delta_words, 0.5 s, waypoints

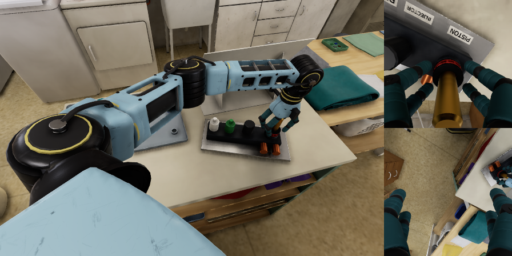R 475 110 132, 0 100 0, -69 0 72, 112, tips 19 -66 131, 19 66 131, -19 66 131, -19 -66 131. L 284 506 397, 1 100 -1, 96 0 29, 43, tips 19 30 131, 19 -30 131, -19 -30 131, -19 30 131. Base. Head 46 52. Camera 598, 0 79 61, 100 0 0

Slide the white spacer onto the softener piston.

R right 0 L left 27 up 88 near 8 open 3t500502500i500499500m500499500r500501500 B500500500 E500500
